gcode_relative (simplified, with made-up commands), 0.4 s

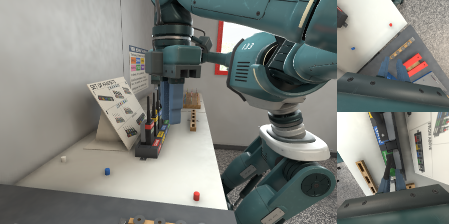R 453 -222 167, 0 0 -100, 100 -2 0, 15. L 329 396 251, 0 0 -100, -57 82 0, 22. Base. Camera 289 727 346, 13 -96 -26, -99 -14 2

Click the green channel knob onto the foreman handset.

T1 G91 G1 X-0.7 Y0.4 Z-3.0 A0.0 B0.0 C0.0 S0.0
